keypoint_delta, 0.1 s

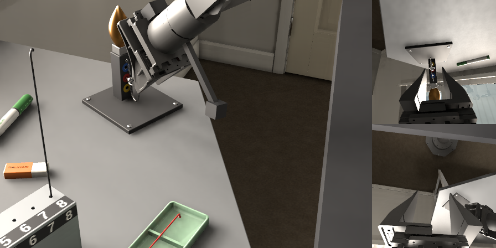R 136 329 917, -3 100 -1, -27 -2 -96, 75. L -49 446 765, -51 70 50, -71 -1 -70, 38. Camera 518, 1 56 83, 100 -2 0

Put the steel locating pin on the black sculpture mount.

R500500500 L498504502501495507495495500
